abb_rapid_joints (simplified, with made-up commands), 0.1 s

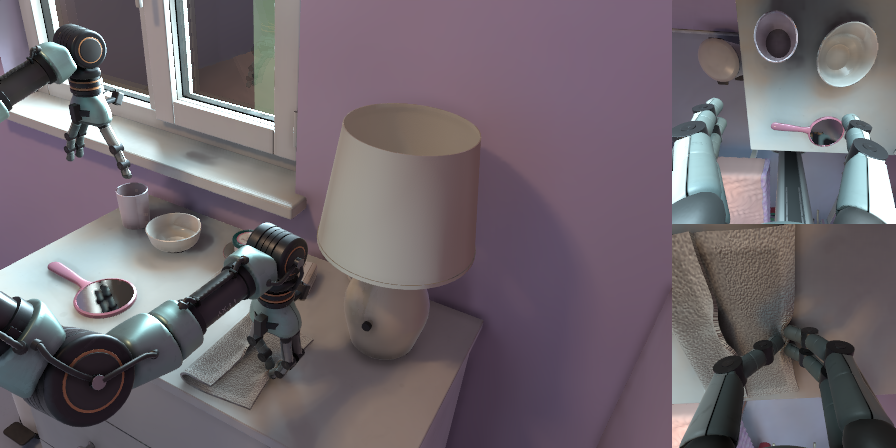R joints 19 27 75 26 -95 86, 511 -428 18, 1 2 -100, -4 -100 -2, 0, tips 0 -9 146, 12 8 147, -12 7 147. L joints 54 -16 56 -10 -110 100, 639 93 198, 0 0 -100, 0 -100 0, 126, tips 0 75 145, 12 -74 147, -12 -74 147. Torso joints 781. Camera -65 -816 728, 76 38 -52, 48 -87 6
T_ROB_R: MoveAbsJ [19.4,26.7,74.7,26.3,-95.2,85.8], v10, fine, tool0;
T_ROB_R: g_MoveTo 0.0;
T_ROB_R: Set_thumb [0.0,-9.1,145.8];
T_ROB_R: Set_index [11.5,8.4,146.8];
T_ROB_R: Set_middle [-11.5,6.9,147.3];
T_ROB_L: MoveAbsJ [53.6,-16.1,56.0,-10.2,-110.4,99.6], v10, fine, tool0;
T_ROB_L: g_MoveTo 126.1;
T_ROB_L: Set_thumb [0.0,75.2,145.4];
T_ROB_L: Set_index [11.5,-74.1,146.5];
T_ROB_L: Set_middle [-11.5,-74.1,146.5];
Set_torso [780.5];

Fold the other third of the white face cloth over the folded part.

T_ROB_R: MoveAbsJ [19.5,26.6,74.1,26.0,-94.9,85.6], v30, fine, tool0;
T_ROB_R: g_MoveTo 0.4;
T_ROB_R: Set_thumb [0.0,-10.2,145.5];
T_ROB_R: Set_index [11.5,3.4,146.8];
T_ROB_R: Set_middle [-11.5,-0.1,147.3];
T_ROB_L: MoveAbsJ [53.8,-16.2,55.7,-10.2,-110.3,99.6], v20, fine, tool0;
